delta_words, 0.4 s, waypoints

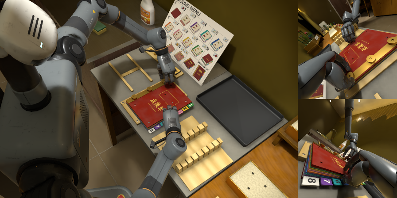R 74 1001 672, -2 77 64, -2 -64 77, 12, tips 17 33 124, 25 61 125, 6 61 124, -14 61 121. L 72 980 879, 0 100 1, -50 0 87, 24, tips 22 -26 122, 25 -65 123, 6 -67 124, -14 -43 56. Base. Camera 1042, -1 79 61, 100 1 0

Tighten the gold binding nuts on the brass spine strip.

R left 1 away 1 tipaway 0 close 2t500502500i500501500m500499500r500499500 L left 21 up 4 near 13 ccw 25 open 12t495506501i500492501m500495501r500502509 B500500500
